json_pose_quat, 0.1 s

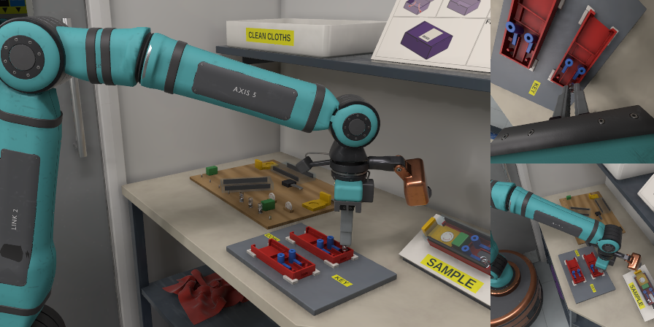R 593 -372 55, 0 0 -100, 72 69 0, 9. Camera -48 -973 482, 54 78 -31, 82 -57 -2
{"arm": {"position": [0.593, -0.372, 0.055], "rotation": [0.000, -0.391, -0.920, 0.001], "gripper": 0.009}}

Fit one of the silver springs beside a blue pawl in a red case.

{"arm": {"position": [0.593, -0.372, 0.049], "gripper": 0.006}}
